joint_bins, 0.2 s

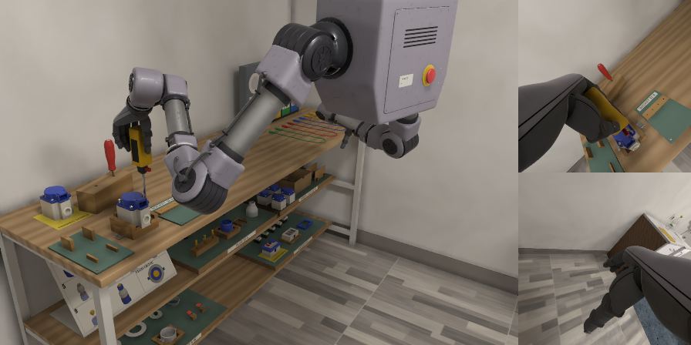R joints 9 15 93 -22 -115 110, 392 -466 872, 4 -2 -100, -50 -87 0, 96, tips 15 -12 123, 26 105 124, 5 106 125, -16 106 122, -40 102 103. L joints 7 39 125 35 -88 23, 484 383 1031, 1 -4 -100, -100 -2 -1, 34, tips 23 -23 124, 23 -74 126, 5 -71 125, -12 -63 120, -32 -66 109. Torso joints 499. Base. Camera -620 908 1455, 70 -60 -39, -65 -76 1

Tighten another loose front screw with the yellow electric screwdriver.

128 128 128 128 128 128 255 128 128 128 128 128 128 128 128 128 128 128 128 128 128 128 128 128 128 128 128 128 51 126 128 129 128 128 128 128 128 128 128 127 129 128 128 128 128 128 128 128
